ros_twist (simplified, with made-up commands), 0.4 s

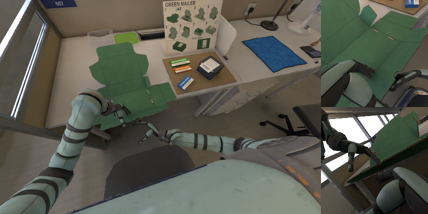R 297 33 5, -9 99 -12, 100 9 0, 81, tips 13 -10 103, 18 89 104, 4 90 106. L 369 64 47, -51 -25 -82, -86 22 46, 81, tips 13 10 103, 18 -88 105, 2 -87 106. Base. Head -16 53. Camera 150 -21 552, 42 -17 -89, -28 -96 5

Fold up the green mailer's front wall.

right_twist: {linear: {x: 0.001, y: 0.000, z: 0.000}, angular: {x: 0.00, y: 0.00, z: 0.00}}
right_gripper: {position: 0.081}
right_thumb: {thumb_x: 0.000, thumb_y: 0.000, thumb_z: 0.000}
right_index: {index_x: 0.000, index_y: 0.000, index_z: 0.000}
right_middle: {middle_x: 0.000, middle_y: 0.000, middle_z: 0.000}
left_twist: {linear: {x: 0.120, y: 0.010, z: 0.035}, angular: {x: 0.18, y: 0.69, z: 0.00}}
left_gripper: {position: 0.081}
left_thumb: {thumb_x: 0.000, thumb_y: 0.000, thumb_z: 0.000}
left_index: {index_x: 0.000, index_y: 0.000, index_z: 0.000}
left_middle: {middle_x: 0.002, middle_y: -0.004, middle_z: 0.000}
cmd_vel: {linear: {x: 0.000, y: 0.000}, angular: {z: 0.000}}
head: {pan: 0.00, tilt: 0.00}
